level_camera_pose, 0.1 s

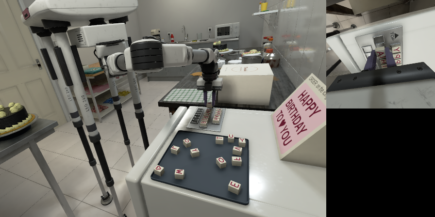R 186 357 772, -1 100 -1, 92 1 -40, 25. Base. Camera 409, -5 42 91, 99 12 0
R546589443499600499592501460025 B500500500

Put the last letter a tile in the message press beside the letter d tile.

R546592443499600499592501460019
